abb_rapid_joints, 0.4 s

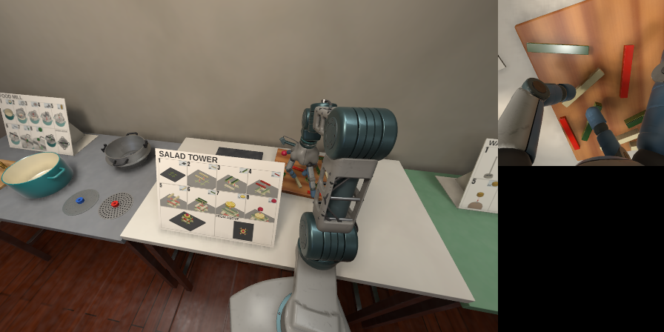R joints 22 -11 9 115 -1 57 73, 544 -122 72, 1 1 -100, 11 -99 0, 26, tips 0 -22 158, 124 0 138, 0 23 158, -124 0 138. Torso joints 595. Base. Camera 21 153 670, 70 -8 -71, -12 -99 0
MoveAbsJ [21.8,-11.1,8.6,114.5,-0.6,56.5,73.3], vmax, fine, tool0;
g_MoveTo 26.1;
Set_thumb [0.0,-22.5,158.1];
Set_index [123.8,0.0,138.3];
Set_middle [0.0,22.7,157.5];
Set_ring [-123.9,0.0,138.2];
Set_torso [594.9];
Set_base [0.0,0.0,0.0];

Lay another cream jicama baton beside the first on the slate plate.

MoveAbsJ [21.5,-11.0,12.2,115.8,-0.5,51.8,73.4], vmax, fine, tool0;
g_MoveTo 26.3;
Set_thumb [0.0,-22.7,157.1];
Set_index [124.3,0.0,137.8];
Set_middle [0.0,22.4,157.7];
Set_ring [-124.2,0.0,137.8];
